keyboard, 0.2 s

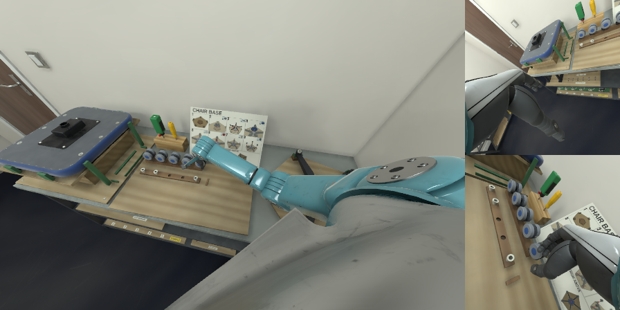R -153 576 460, 1 100 0, -44 0 90, 30, tips 15 24 125, 21 69 125, 4 70 126. L -538 371 -36, 0 100 0, 56 0 -83, 96, tips 15 12 123, 21 -106 124, 4 -106 125. Base. Head -34 48. Camera 720, 0 74 67, 100 0 0

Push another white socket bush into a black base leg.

R> a28 f24 s7 q2
